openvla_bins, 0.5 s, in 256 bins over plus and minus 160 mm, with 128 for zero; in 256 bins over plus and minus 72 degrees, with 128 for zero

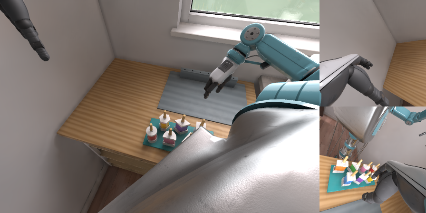R 214 -55 568, -5 61 79, -85 39 -35, 33, tips 15 14 125, 15 81 125, 6 44 74. L -266 -138 299, 0 59 81, 64 62 -45, 96, tips 15 12 123, 21 -106 124, 4 -106 125. Base. Head -40 54. Camera 660, 0 -59 -81

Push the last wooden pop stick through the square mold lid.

143 93 150 128 128 128 108 128 128 128 128 128 128 128 128 128 128 128 128 128 128 128 255 128 128 128 128 128 128 128 128 128 128 128 128 128 128
